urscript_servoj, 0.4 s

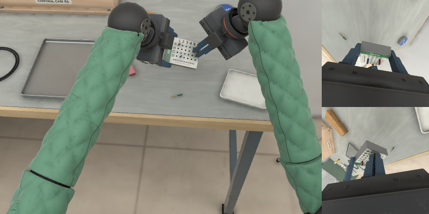R joints 23 -2 3 114 19 -105 81, 797 -193 135, 49 33 -81, -81 -17 -56, 4. L joints 54 17 -56 90 62 -73 -84, 850 -134 127, 19 -56 -81, 57 -61 55, 69. Torso joints 758. Camera 300 187 754, 52 -27 -81, -51 -86 -5
servoj([0.3992, -0.0267, 0.0572, 1.9833, 0.3331, -1.8353, 1.4108]) # right
rq_move(247) # right
servoj([0.9509, 0.2926, -0.9823, 1.5695, 1.0887, -1.2719, -1.4740]) # left
rq_move(95) # left
set_torso([0.758])

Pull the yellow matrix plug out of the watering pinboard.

servoj([0.4059, -0.0327, 0.0527, 2.0225, 0.3297, -1.8789, 1.4284]) # right
rq_move(255) # right
servoj([0.9508, 0.2926, -0.9847, 1.5700, 1.0806, -1.2710, -1.4684]) # left
rq_move(118) # left
